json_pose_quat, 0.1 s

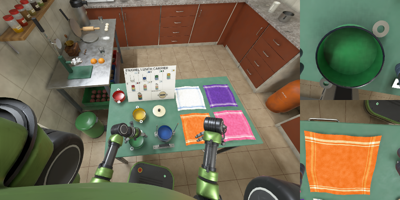R 398 -301 1002, -1 0 -100, -42 91 0, 126, tips 0 -75 146, 12 74 147, -12 74 147. L 315 162 890, 0 0 -100, 40 -92 0, 126, tips 0 75 145, 12 -74 146, -12 -74 146. Base. Camera 99 14 1792, 52 11 -85, 21 -98 0
{"right": {"position": [0.398, -0.301, 1.002], "rotation": [0.004, 0.216, -0.976, -0.002], "gripper": 0.126, "thumb": [0.000, -0.075, 0.146], "index": [0.012, 0.074, 0.147], "middle": [-0.012, 0.074, 0.147]}, "left": {"position": [0.315, 0.162, 0.890], "rotation": [0.002, -0.979, -0.205, -0.001], "gripper": 0.126, "thumb": [0.000, 0.075, 0.145], "index": [0.012, -0.074, 0.146], "middle": [-0.012, -0.074, 0.146]}, "base": [0.000, 0.000, 0.000]}

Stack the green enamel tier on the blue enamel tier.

{"left": {"position": [0.316, 0.161, 0.871], "rotation": [0.002, -0.979, -0.205, -0.002], "thumb": [0.000, 0.073, 0.145], "index": [0.012, -0.073, 0.146], "middle": [-0.012, -0.073, 0.146]}}
